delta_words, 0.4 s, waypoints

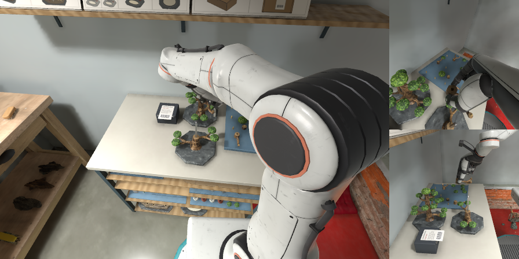R 65 488 594, -4 93 37, 99 0 10, 14, tips 22 42 176, 22 89 178, 9 64 89, -15 61 80, -31 60 72. Base. Camera 786, 0 76 65, 100 0 0

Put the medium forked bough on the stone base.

R left 56 down 36 near 76 tipnear 2 cw 19 tipleft 1 close 14t500513497i502488496m500500500r500500500l501500500 B500500500
